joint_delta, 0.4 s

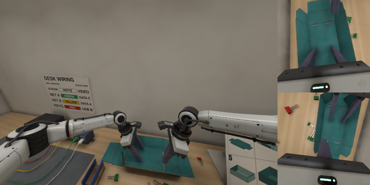R joints 101 25 -108 92 -74 65 -31, 478 -38 81, 0 23 -97, 100 6 1, 0. L joints 76 36 -86 84 96 -65 -44, 526 91 19, 3 -43 -90, -100 -6 0, 63. Torso joints 305. Base. Camera 159 20 534, 91 20 -35, 22 -98 0

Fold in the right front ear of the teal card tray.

R557566465646462547582501 L490495492496492508499501 T499 B500500500
